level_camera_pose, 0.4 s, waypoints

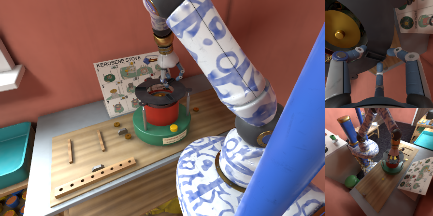R 30 357 727, 14 96 22, 52 -27 81, 48, tips 0 -38 147, 23 17 146, -23 17 145. Base. Camera 1366, -2 58 81, 100 3 0
R507589432514596522552473581048t500500500i500500500m500500500 B500500500

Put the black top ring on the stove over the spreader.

R508593432513597521552475582033t500522493i494484495m505485496
